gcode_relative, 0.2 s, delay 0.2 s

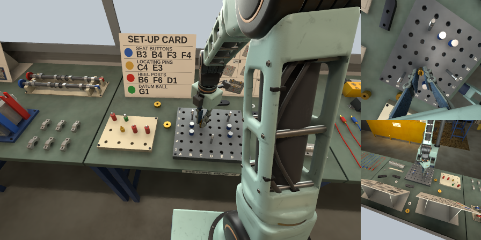R 451 76 65, 0 0 -100, -71 -70 0, 16. Base. Camera -4 139 625, 63 4 -77, 6 -100 0

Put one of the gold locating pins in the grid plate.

G91 G1 X-0.1 Y0.3 Z-4.7 A0.0 B0.0 C0.0 S6.9
